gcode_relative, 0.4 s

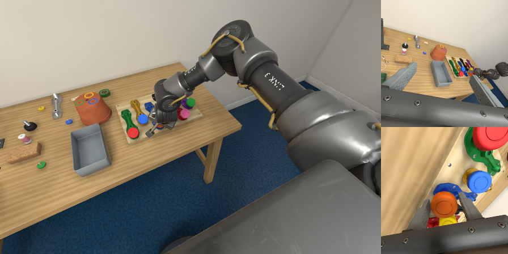R 649 -132 50, 57 2 -82, 57 70 42, 58. L 414 413 350, 84 -44 -31, -37 -89 25, 110. Base. Camera 120 -33 624, 59 -29 -76, -44 -90 0

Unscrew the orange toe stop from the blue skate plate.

T1 G91 G1 X-0.1 Y-0.3 Z0.6 A25.0 B10.0 C-37.3 S57.7
